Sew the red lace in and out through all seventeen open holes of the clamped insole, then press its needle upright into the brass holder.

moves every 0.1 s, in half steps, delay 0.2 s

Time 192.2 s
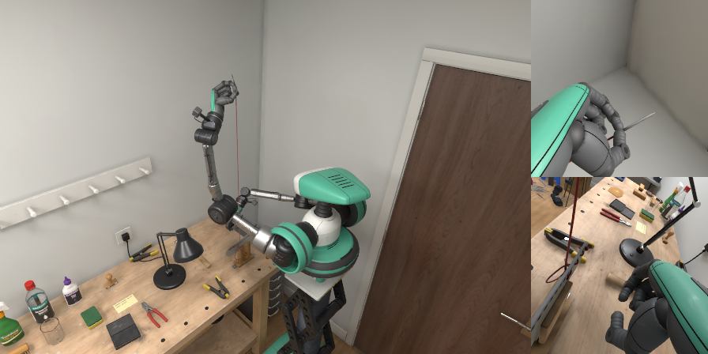C531 R462802611505598481424491435006t518532606i518562608m506543574r490540566l479539559e557753617 L474576547579447531553534422000t517461606i519449608m507455563r490457556l478458551e461695519

L517438446517498492500
L519442445516498494500
L521444446516498494500
L523446444516500494500
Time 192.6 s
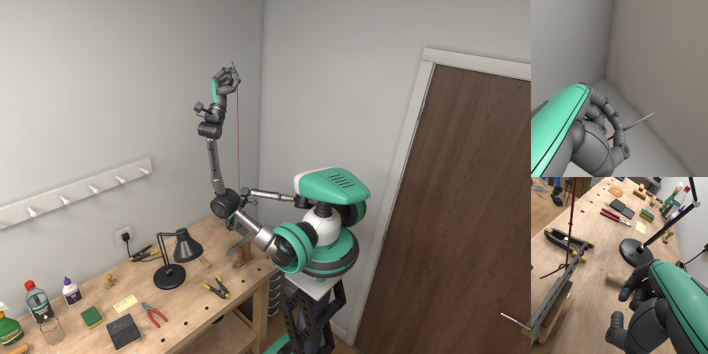C531 R462802611505598481424491435006t518532606i518562608m506543574r490540566l479539559e557753617 L476563535575439525556540428000t517461606i519449608m507455563r490457556l478458551e465687517

L525450445516500496500
L525452445516500496500
L525452445516502494500
L528454443516502494500
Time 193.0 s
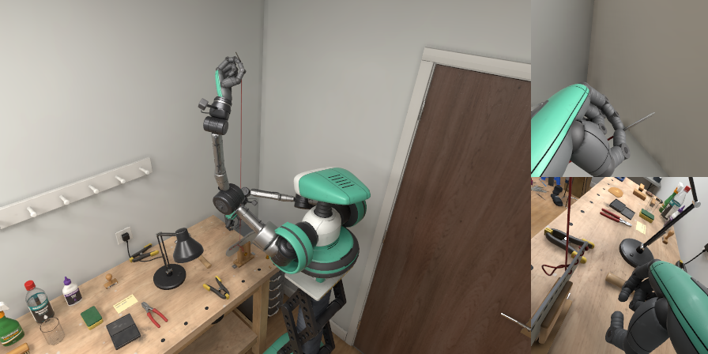C531 R462802611505598481424491435006t518532606i518562608m506543574r490540566l479539559e557753617 L480554525574435519558545432000t517461606i519449608m507455563r490457556l478458551e467681514

L528458441514502495500
L530460442514502495500
L530462444514502495500
L529464448513502497500
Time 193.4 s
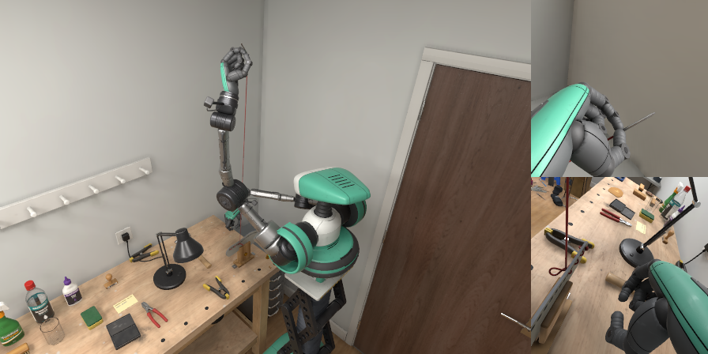C531 R462802611505598481424491435006t518532606i518562608m506543574r490540566l479539559e557753617 L486545513572431511558550436000t517461606i519449608m507455563r490457556l478458551e471674511

L528468452511502497500
L524472459511502497500
L520476466509502498500
L515482475507502498500
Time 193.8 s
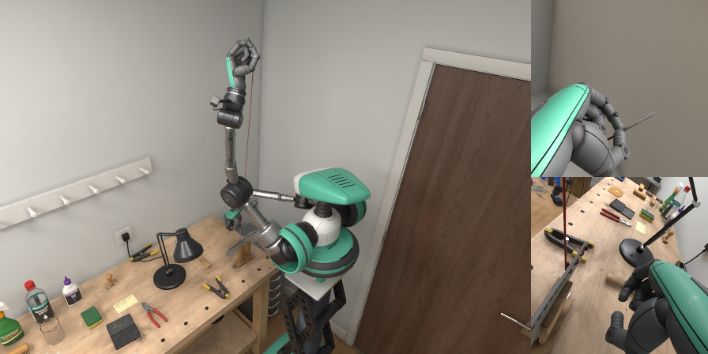C531 R462802611505598481424491435006t518532606i518562608m506543574r490540566l479539559e557753617 L491538503570429504559555440000t517461606i519449608m507455563r490457556l478458551e476668508

L510488484
R500500500 L504494493
hold
hold
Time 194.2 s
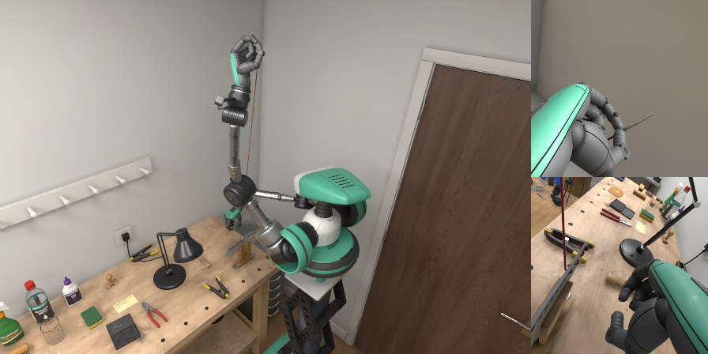C531 R462802611504598481424491435006t518532606i518562608m506543574r490540566l479539559e557753617 L494534498569428500559556442000t517461606i519449608m507455563r490457556l478458551e479665506

L500500500
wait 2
Lt503484490
hold
L500500500
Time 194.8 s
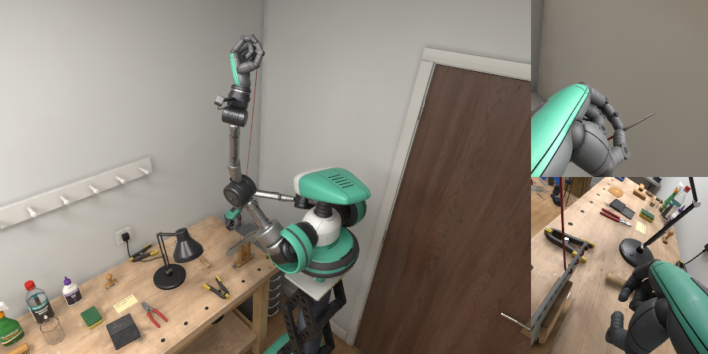C531 R462802611505598481424491435006t518532606i518562608m506543574r490540566l479539559e557753617 L494534498569428500559556442000t517461606i519449608m507455563r490457556l478458551e479665506

hold
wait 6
L496504507
L491512518496498501500
L479524538491498504500
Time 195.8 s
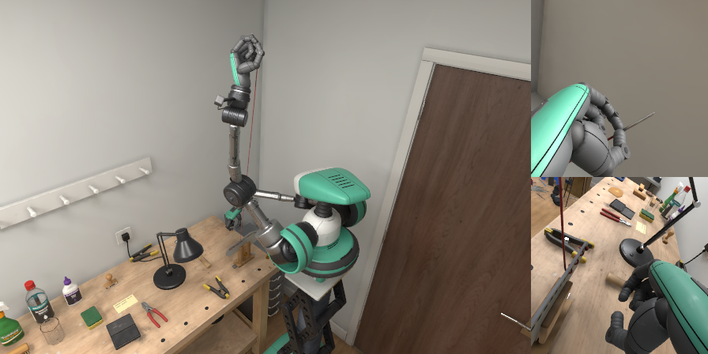C531 R462802611505598481424491435006t518532606i518562608m506543574r490540566l479539559e557753617 L494534498569428500559556442000t517461606i519449608m507455563r490457556l478458551e479665506

L469536554486498505500
L460546572482498505500
L458554578480496505500
L459560582480496505500
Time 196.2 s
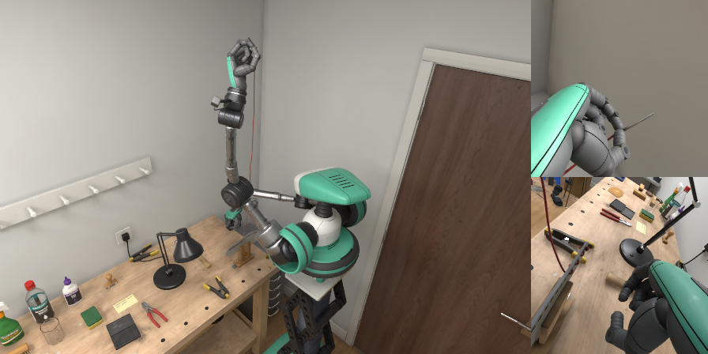C531 R462802611504598481424491435006t518532606i518562608m506543574r490540566l479539559e557753617 L489540507571430506558553439000t517461606i519449608m507455563r490457556l478458551e474671510

L462562581479498507500
L466564580479500509500
L471568577479500509500
L473572576478500506500
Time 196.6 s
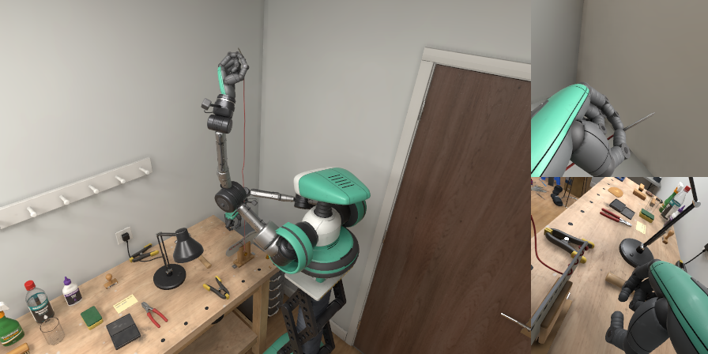C531 R462802611505598481424491435006t518532606i518562608m506543574r490540566l479539559e557753617 L480553524573434518558546432000t517461606i519449608m507455563r490457556l478458551e467681515

L474574574477500508500
L479578571479500509500
L484582566478502511500
L493586564480502511500
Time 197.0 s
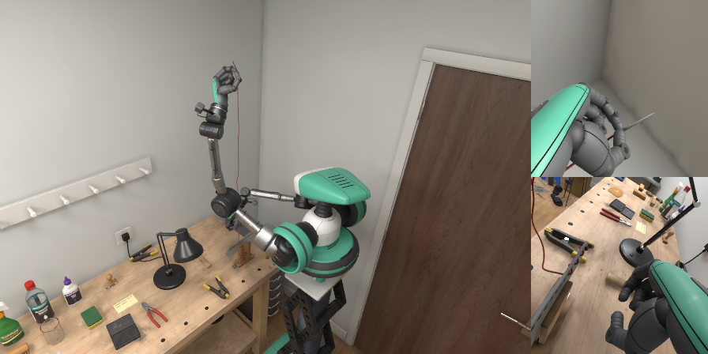C531 R462802611504598481424491435006t518532606i518562608m506543574r490540566l479539559e557753617 L475569540576441527556537426000t517461606i519449608m507455563r490457556l478458551e463692519

L498588560480504513500
L504592555482502514500
L507594552484502514500
L510596548484502512500e489570503
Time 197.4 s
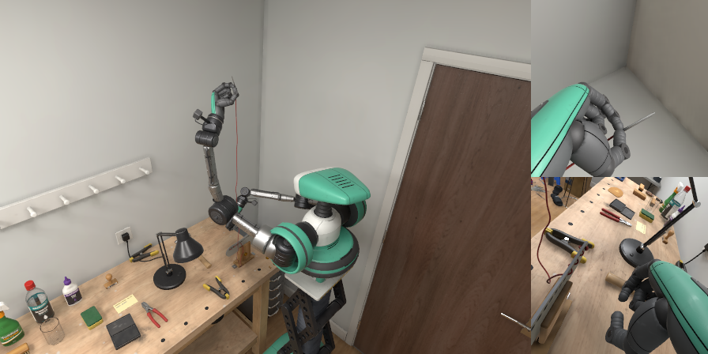C531 R462802611505598481424491435006t518532606i518562608m506543574r490540566l479539559e557753617 L473585552580450533552531421000t517461606i519449608m507455563r490457556l478458551e461702522

L510598546483502508500
L511600542482502504500
L514600541482502499500
L516602540480502497500
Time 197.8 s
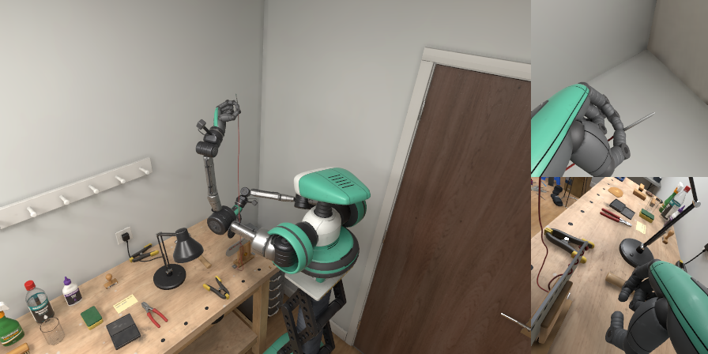C531 R462802611505598481424491435006t518532606i518562608m506543574r490540566l479539559e557753617 L475608564584461538549524416000t517461606i519449608m507455563r490457556l478458551e458720523

L517604538479502494500
L517604536479502492500
L518604534478504490500
L518604532477504492500
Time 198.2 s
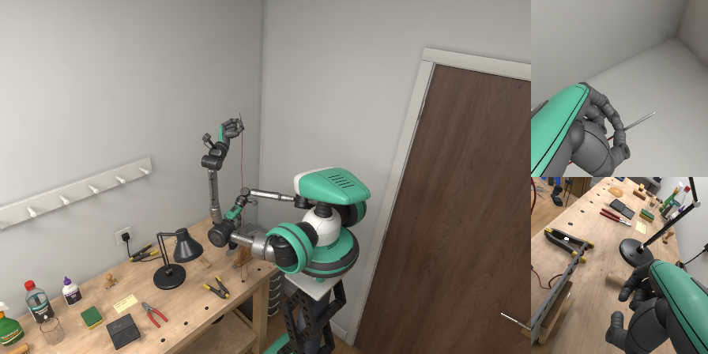C531 R462802611504598481424491435006t518532606i518562608m506543574r490540566l479539559e557753617 L479630572583463542549510413000t517461606i519449608m507455563r490457556l478458551e459737521

L519604528477504492500
L522604525475504491500
L523606523475504493500t502484491i504517486
L524606519472504495500
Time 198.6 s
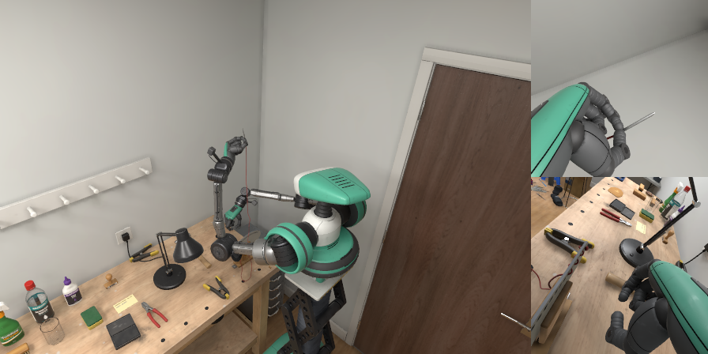C531 R462802611505598481424491435006t518532606i518562608m506543574r490540566l479539559e557753617 L482652578581464546547493412000t517461606i519449608m507455563r490457556l478458551e463753516

L524606517472504495500
L521606514471504494500e522550465
L515606512468504495500e523546463
L512606508468502497500
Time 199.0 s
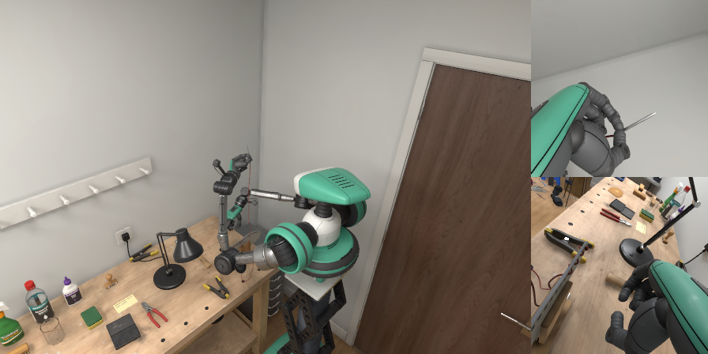C531 R462802611504598481424491435006t518532606i518562608m506543574r490540566l479539559e557753617 L487671582581468550544476413000t517461606i519449608m507455563r490457556l478458551e466762510

L510606501466502497500
L506608493464502496500
L503606488463504498500
L502604484461502500500
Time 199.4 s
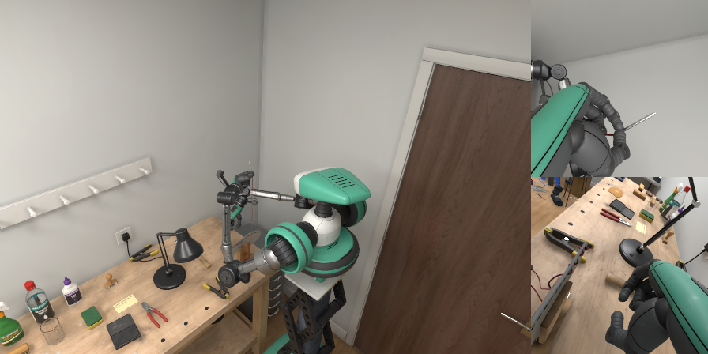C531 R462802611504598481424491435006t518532606i518562608m506543574r490540566l479539559e557753617 L490697584581479555541452422000t517461606i519449608m507455563r490457556l478458551e471772498

L503604482461502500500
L503604480459502499500e507510450
L503602480459502499500e508506456
L503600482459500499500
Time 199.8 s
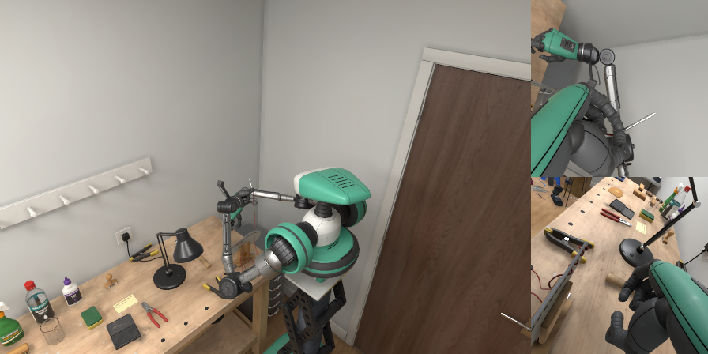C531 R462802611505598481424491435006t518532606i518562608m506543574r490540566l479539559e557753617 L490720580581493558539432437000t517461606i519449608m507455563r490457556l478458551e473776486

L502600484460498502500
R501500498 L502600484460498502500
R501502496 L502600484461496500500
R505504491500498500500 L504604486462490496500
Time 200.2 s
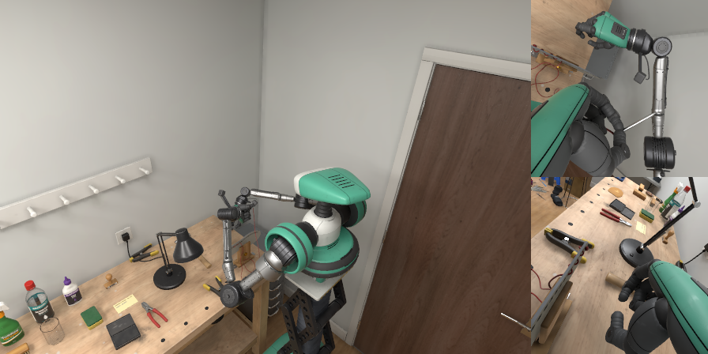C531 R462802611504598481424491435006t518532606i518562608m506543574r490540566l479539559e557753617 L491742577581510558539417460000t517461606i519449608m507455563r490457556l478458551e474776477

R509508484 L505606491464486496500
R511512474500496500500 L507606496466480495500
R515516467500494500500 L508606500471474494500e527516478
R517518459500492500500 L510606503472470495500
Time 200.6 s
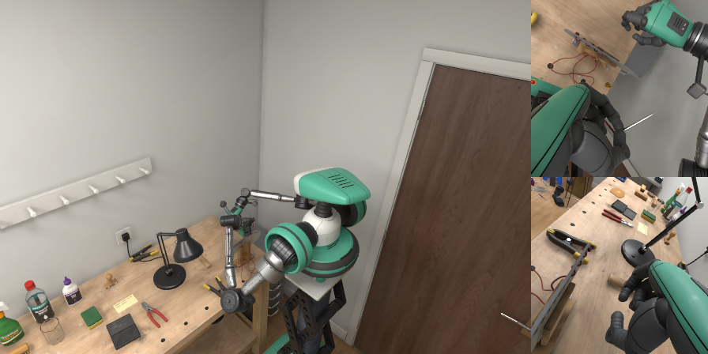C531 R463804609505598481425491434006t518532606i518562608m506543574r490540566l479539559e559755618 L491764574577523560538409486000t517461606i519449608m507455563r490457556l478458551e477776470

R518518457500492500500e518516503 L512604503474470495500
R519516460500492500500 L511602505477470494500
R520512464 L509600506481472495500
R517508474 L502588507485476496500
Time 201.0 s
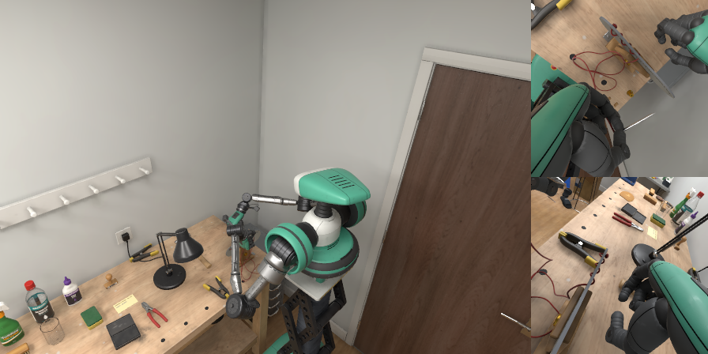C531 R467807601506598482429491430006t518532606i518562608m506543574r490540566l479539559e562759618 L493786575565532569534407511000t517461606i519449608m507455563r490457556l478458551e484780467

R513502483500498500500 L500572506488482497500
R509500490 L496554507494490498500
L494538507498496499500
L495522505
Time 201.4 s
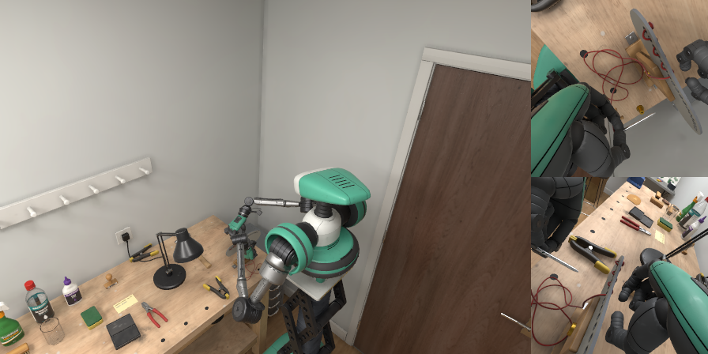C531 R470809596506598482430491429006t518532606i518562608m506543574r490540566l479539559e565761619 L493804577555537575528407525000t517461606i519449608m507455563r490457556l478458551e489783466

L497510503
R500500500 L498504501
hold
hold
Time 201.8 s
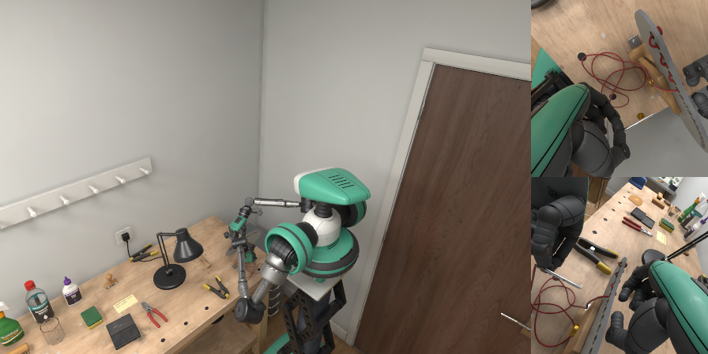C531 R470809595506598482430491429006t518532606i518562608m506543574r490540566l479539559e565761619 L492808578554537575528407525000t517461606i519449608m507455563r490457556l478458551e490783466

hold
hold
hold
L499498504
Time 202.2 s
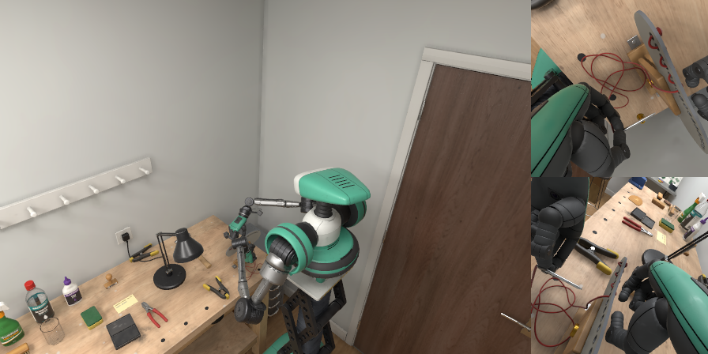C531 R470809595506598482430491429006t518532606i518562608m506543574r490540566l479539559e565761619 L492808578554537575528407525000t517461606i519449608m507455563r490457556l478458551e490783466

L494498507
L488500513
R498500499498500499500 L483500518500498500500
L480498520
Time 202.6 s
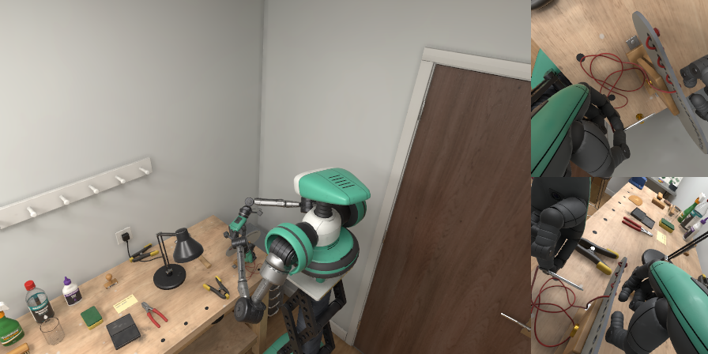C531 R470809595506598482430491429006t518532606i518562608m506543574r490540566l479539559e565761619 L491808579554537575528407525000t517461606i519449608m507455563r490457556l478458551e489783467

L478498519
L481500518
L486500515
L488500513
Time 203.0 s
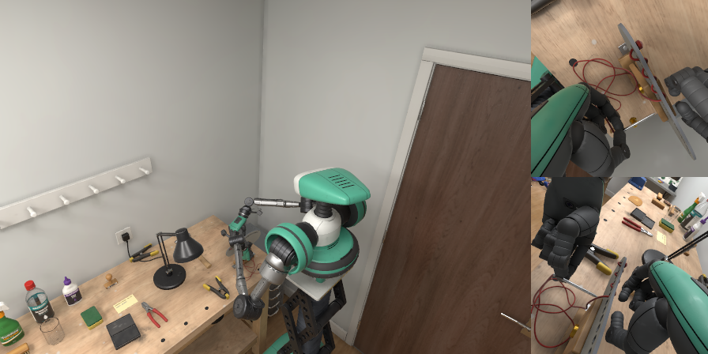C531 R470809595506598481430491429006t518532606i518562608m506543574r490540566l479539559e565761618 L487808583554537576528407526000t517461606i519449608m507455563r490457556l478458551e487784472

L486500515
L483500518
L480498520
L481498518
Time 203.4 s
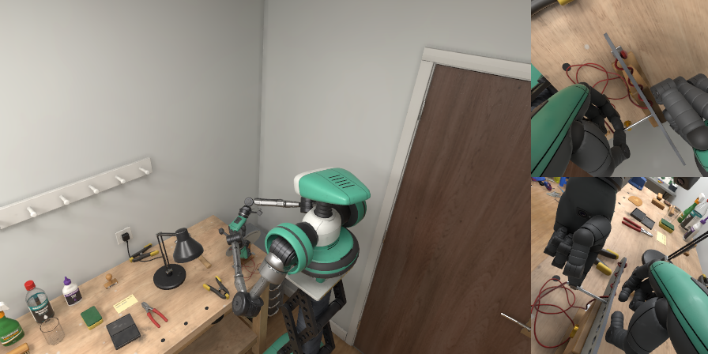C531 R470809595506598481430491429006t518532606i518562608m506543574r490540566l479539559e565761618 L484808586554537576528407526000t517461606i519449608m507455563r490457556l478458551e486784475

L484500514
L489500509
L495498505
hold
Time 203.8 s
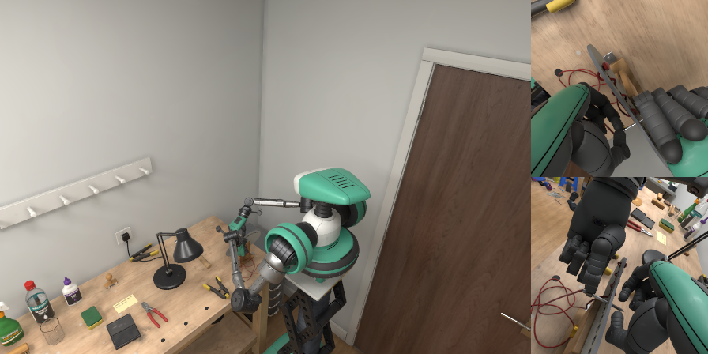C531 R470809595506598481430491429006t518532606i518562608m506543574r490540566l479539559e565761618 L480808590554537576528407526000t517461606i519449608m507455563r490457556l478458551e485784480

L500500500
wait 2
Rt500503500i500497500
Rt499505500i500495500
Ri500495500
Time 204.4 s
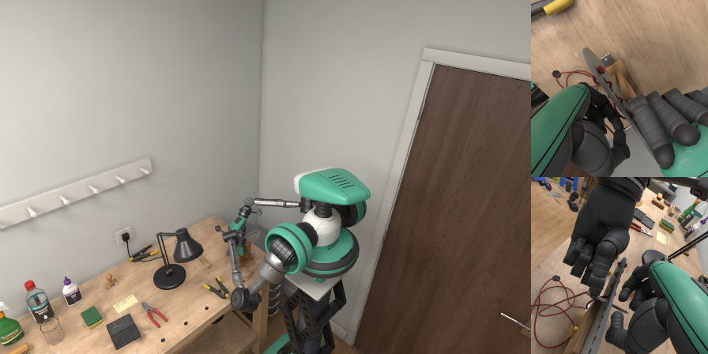C531 R470809595506598481430491429006t518532606i518562608m506543574r490540566l479539559e565761618 L480808590554537576528407526000t517461606i519449608m507455563r490457556l478458551e485784480

Ri501495500
Ri501495500
Rt501501500i501495500
Rt500502500i500496499
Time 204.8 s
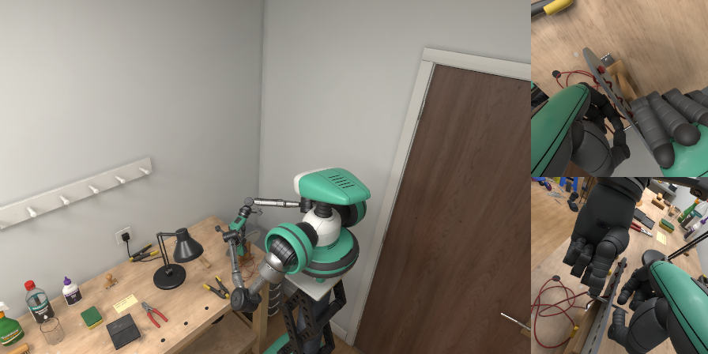C531 R470809595506598481430491429000t517536606i519557608m506543574r490540566l479539559e565761618 L480808590554537576528407526000t517461606i519449608m507455563r490457556l478458551e485784480

Rt501499500i500499499
Rt501505497i501494496m500500498r500500499l500500499
Rt502511493i503489493m500500497r500500497l500500497
Rt502515490i503486490m500500497
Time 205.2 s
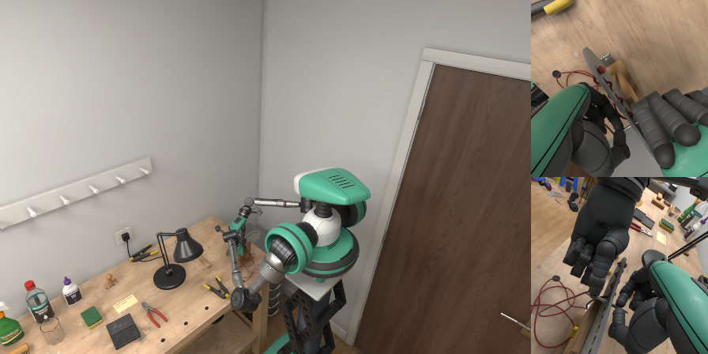C531 R470809595506598481430491429000t518537606i519553608m506543574r490540566l479539559e565761618 L480808590554537576528407526000t517461606i519449608m507455563r490457556l478458551e485784480

Rt501512493i502489493m500500497r500500497l501500497
Rt502514492i503488492m500500497r500500497
Ri503487492m500500497l500500498
Rt502515491i503486491m500500497r500500497l500500498
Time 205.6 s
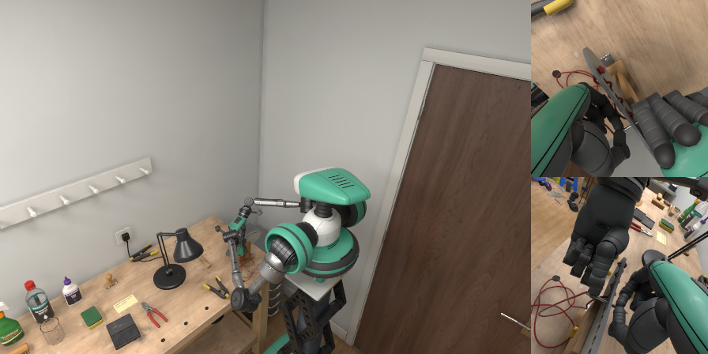C531 R470809595506598481430491429000t518538605i520551607m506544570r490540562l479540556e565761618 L480808590554537576528407526000t517461606i519449608m507455563r490457556l478458551e485784480

Lt502488494i503514489
Rt502516490i504486490m500500497r500501497l500501498 Lt501496498i501505497
Lt500501500i500499500
Lt500502500
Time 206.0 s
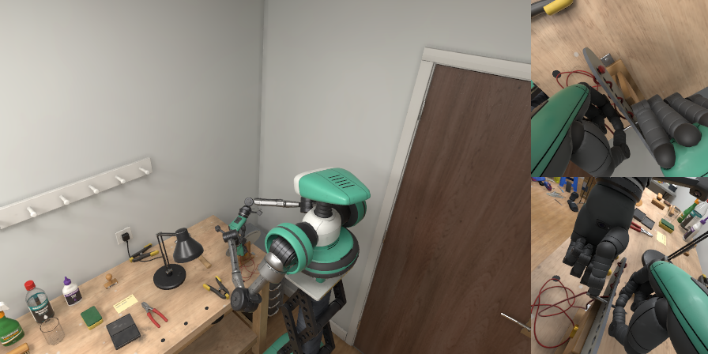C531 R470809595506598481430491429000t518538606i519551607m507544567r490540559l479540554e565761618 L480808590554537576528407526000t517461607i519449608m507455563r490457556l478458551e485784480

Rm500501498r499501499l500501499 Lt500502500i500498500
Lt500503500i500497500
Lt500506500i499493500m500500502r500501501l500501501
Rr500501499l500501499 Lt500507501i499491500m500501505r500500503l500500503
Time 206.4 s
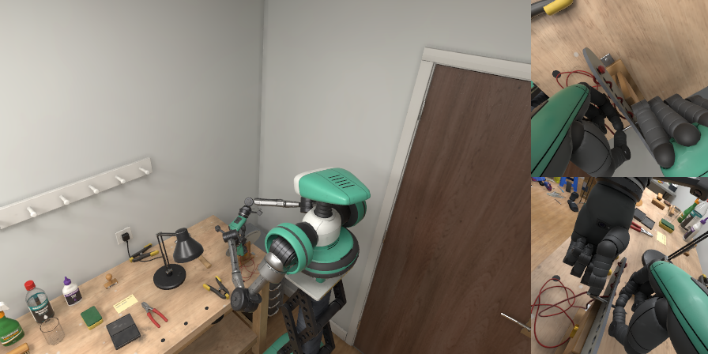C531 R470809595506598481430491429000t518538606i519551607m507545563r490541557l478541552e565761618 L480808590554537576528407526000t517464607i519446609m507455563r490457556l478458551e485784480

Lt500503500m500500506r500501504l500501504
Lm499500506r500501503l501501503
Li499499499m499500505r500503504l501502504
Lm500501504r500502504
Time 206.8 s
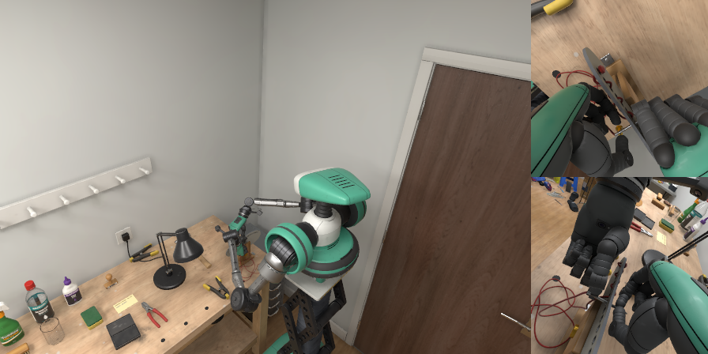C531 R470809595506598481430491429000t518538606i519551607m507545563r490542556l478542551e565761618 L480808590554537576528407526007t517469607i518438608m507456569r490458560l478459555e485784480

L500498500r500502503l501501503
L498496493m500500502r500500502
L495492488r500500502l500500502
R495500505 L491488481499504502500l500500501
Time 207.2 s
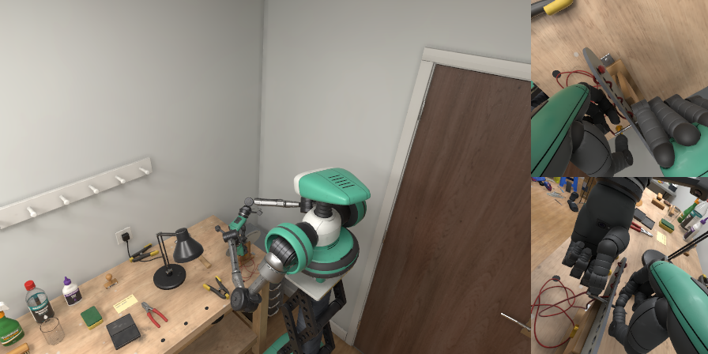C531 R470809595506598481430491429000t518538606i519551607m507545563r490542556l478542551e565761618 L480808590554537576528407526007t517468606i518437608m506457574r490460564l479461559e485784480

R491498510 L490484477500510506500
R485498517500504500500 L486480474500516508500
R482496522500508500500 L486474475501522511500
R483492526502514501500 L483470479502528515500
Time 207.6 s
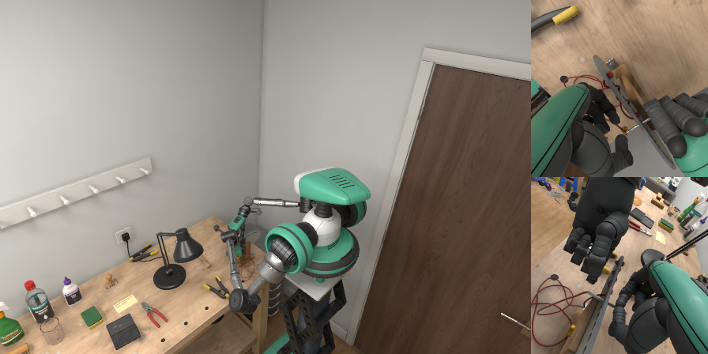C531 R469809597506598481430491429000t518538606i519551608m507545563r490542556l478542551e564761618 L478806586556539573532408524007t517468606i518437608m506456574r490460566l478461560e483783477

R487486525501520502500 L485470479502532515500
R496484522501526504500 L484468481505536514500
R501482519502532507500 L486468482505536514500
R506478516502534509500 L486470482507536514500
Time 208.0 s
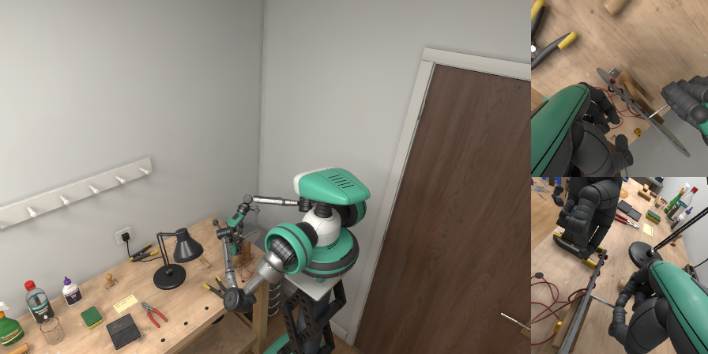C531 R466807602503598481423490437000t518538606i519551608m507545563r490542556l478542551e563760618 L475800580566544562544412515007t517468606i518437608m506456574r490460566l479461560e478779475

R507478514501536511500 L486470482507536512500
R507478514501536513500e556506521 L485470486507536512500
R507480512500536515500 L482470489509536513500
R508480515500536515500 L482474497508534515500
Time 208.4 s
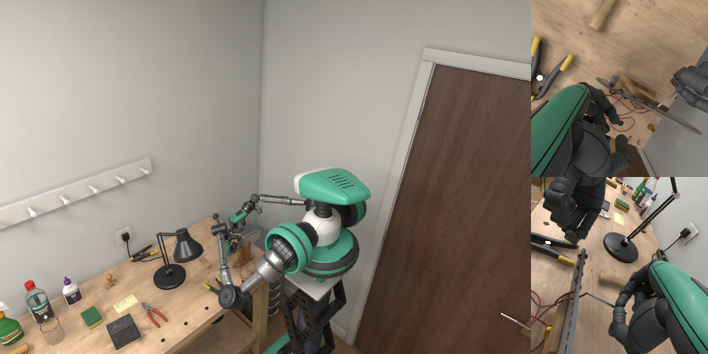C531 R466803605492598483410486458000t518538606i519551608m507545563r490542556l478542551e573762622 L472794576575548545554416498007t517468606i518437608m506456574r490460566l479461560e473774475

R508480515501536513500 L480476505506534516500
R507480514499536512500 L478476513505532518500
R507480512497536510500 L474476518505532518500
R508478510496536507500 L473476522505530520500
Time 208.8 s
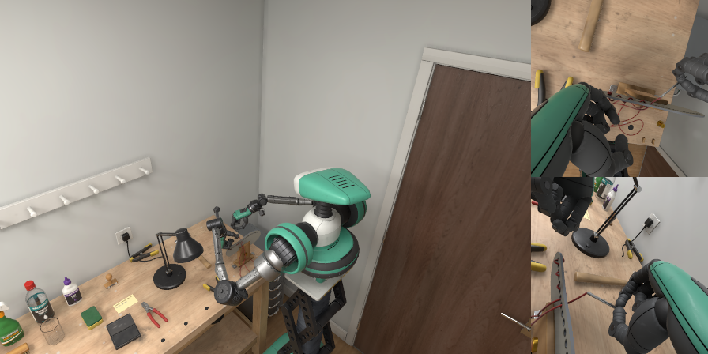C531 R467798609477597488404475486000t518538606i519551608m507545563r490542556l478542551e585764626 L468788576579556526561424477007t517468606i518437608m506456574r490460566l479461560e468770479

R506476508495536505500 L475478524502528521500
R507478504493536502500 L475480522500526525500
R508476502494536498500 L477480523500526525500
R509474498495536497500 L481484526499526527500
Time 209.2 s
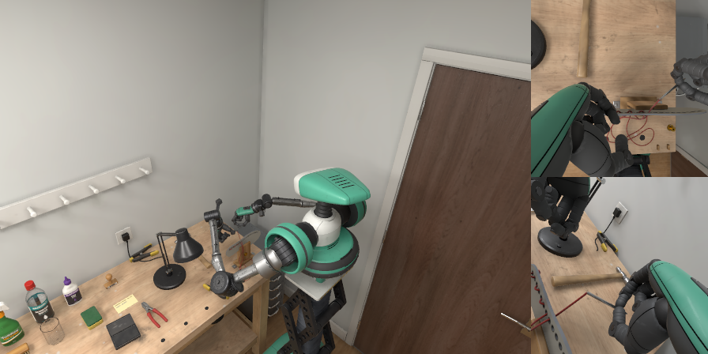C531 R468794611471595491405472511000t518538606i519551608m507545563r490542556l478542551e589767624 L462784580573567511566434463007t517468606i518437608m506456574r490460566l479461560e464765487

R507474498493536494500 L486490529497524526500
R505474497494536492500 L491498533495524526500
R505478495494536492500 L494504536495526526500
R502480492494536492500 L498508537498526524500
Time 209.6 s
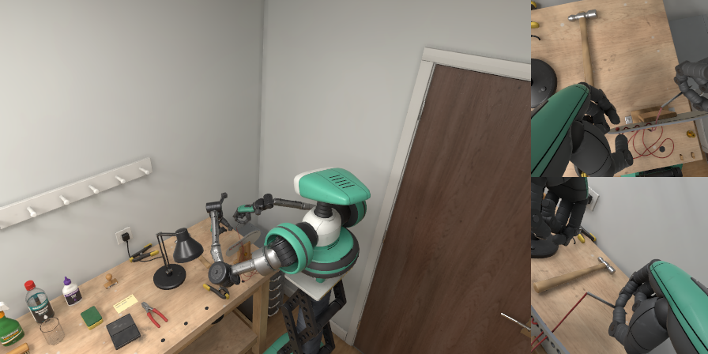C531 R470788611472596494410476537000t518538606i519551608m507545563r490542556l478542551e587770621 L458783585561579497569446452007t517468606i518437608m506456574r490460566l479461560e461761496

R498484491496536493500 L501510535498526522500
R493488488498534493500e457500484 L502510530500522516500
R489494487499530496500 L502506523499518512500
R489496487499524498500 L500504515500512508500
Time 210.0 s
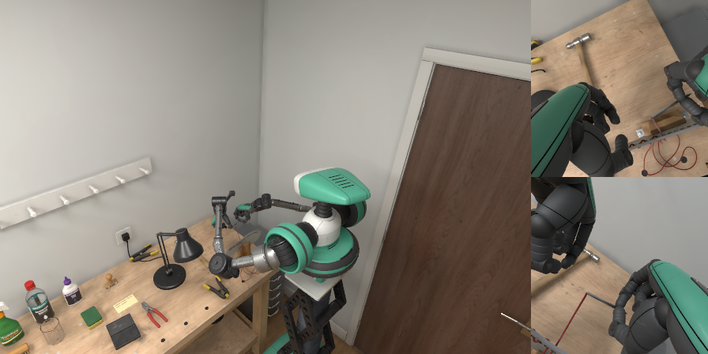C531 R470785609475597497422482559000t518538606i519551608m507545563r490542556l478542551e580771617 L457785592546587486566455440007t517468606i518437608m506456574r490460566l479461560e461758503

R492500490500516500500 L500502508500508506500
R495500495500508500500
hold
hold
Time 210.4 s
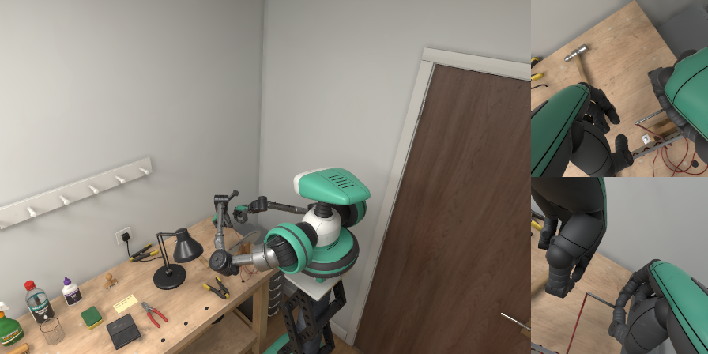C531 R468785607476597500430483569000t518538606i519551608m507545563r490542556l478542551e575772615 L457786594541589482564458436007t517468606i518437608m506456574r490460566l479461560e461757505

hold
Rt501516490i503485489r500501500 L500500500
hold
L502500501
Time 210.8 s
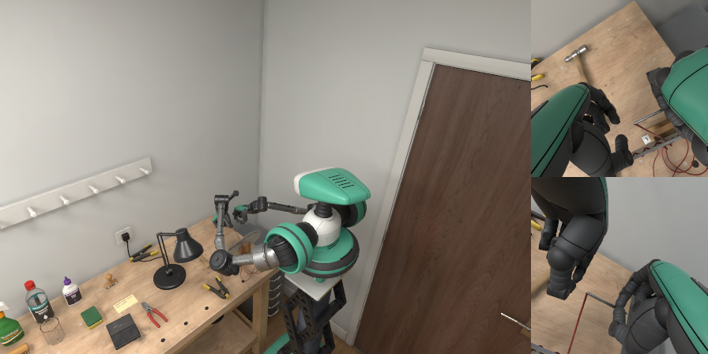C531 R468785607476597499430483569000t518538606i519551608m507545563r490542556l478542551e575772615 L457786594541589483564458436007t517468606i518437608m506456574r490460566l479461560e461757505

L505500503501500498500
L508500508
L512500516503502497500
R500500500500502500500 L518500519503504497500
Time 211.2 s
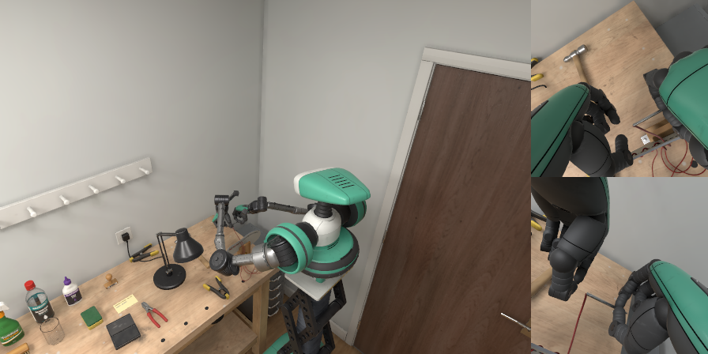C531 R468785607476597500430483569000t518538606i520551608m507545563r490543556l478542551e575772615 L458786595542589483564457436007t517468606i518437608m506456574r490460566l479461560e461758506

L520500520503504497500
L518500517503502497500
L511500511502502499500
hold
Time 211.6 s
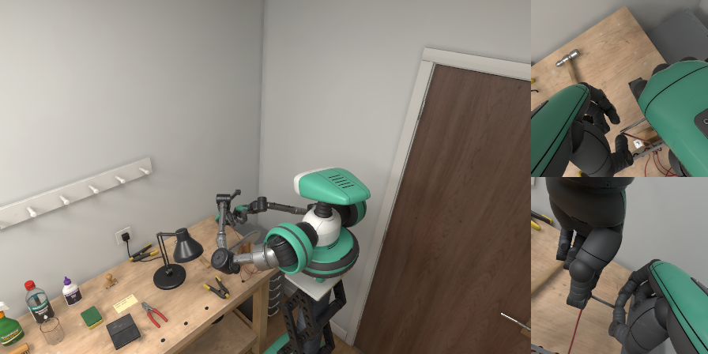C531 R468785607476597500430483570000t518538606i520551608m507545563r490543556l478542551e574772614 L462786599544588484561457434007t517468606i518437608m506456574r490460566l479461560e463758509

hold
hold
Lt500496500i500504500
Lt500495500i501505500
Li501505500
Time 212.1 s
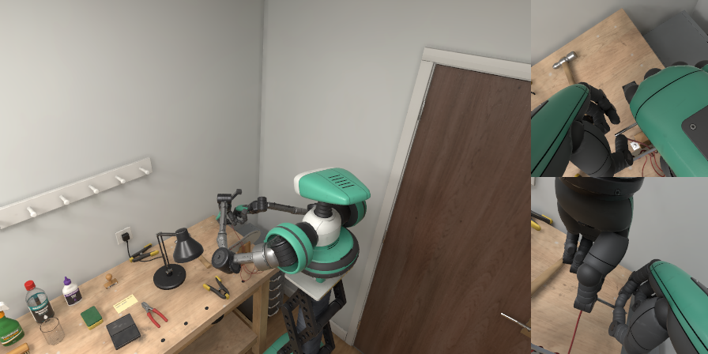C531 R468785607476597500430483570000t518538606i520551608m507545563r490543556l478542551e574772614 L462786599544588484561458433006t517467606i518438608m506456574r490460566l479461560e463758509

Li501505500
Li500505500
Lt500504500i500505500
Lt500502500i500503500
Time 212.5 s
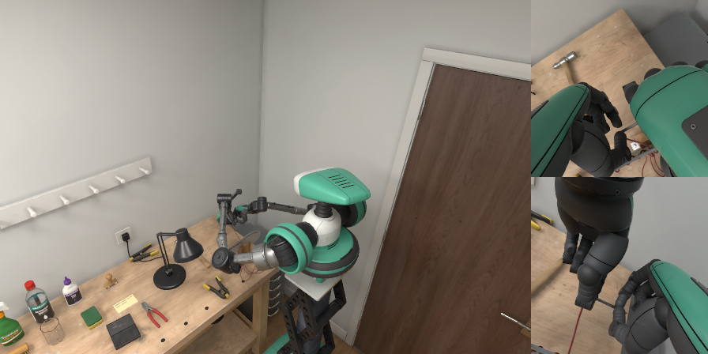C531 R468785607476597500430483570000t518538606i520551608m507545563r490543556l478542551e574772614 L462786599544588484561458433000t517463607i519444608m506456574r490460566l479461560e463758509

Lt501496498i501504498m500500499r500499499l500500499
Lt501494497i501504497m500500497r500499498l501499498
Lt500498500i500502500m500500501r500500501l501500500
Lt500498499i500502499m500500501r500500501l500500501
